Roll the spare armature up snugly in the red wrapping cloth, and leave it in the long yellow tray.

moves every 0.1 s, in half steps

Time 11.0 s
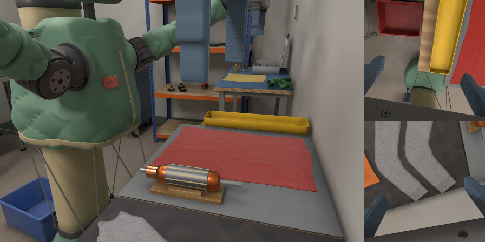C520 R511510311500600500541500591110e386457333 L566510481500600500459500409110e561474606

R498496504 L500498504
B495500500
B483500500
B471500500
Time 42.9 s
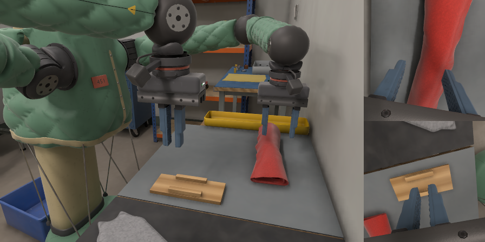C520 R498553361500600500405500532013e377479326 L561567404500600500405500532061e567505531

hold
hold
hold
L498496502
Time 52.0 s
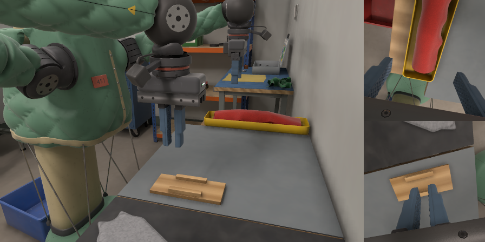C520 R498553361500600500405500532013e377479325 L547545467500600500470500405090e561484592

hold
hold
hold
hold
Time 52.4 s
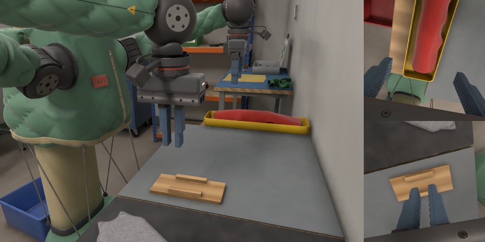C520 R498553361500600500405500532013e377479325 L547545467500600500470500405090e561484592

done
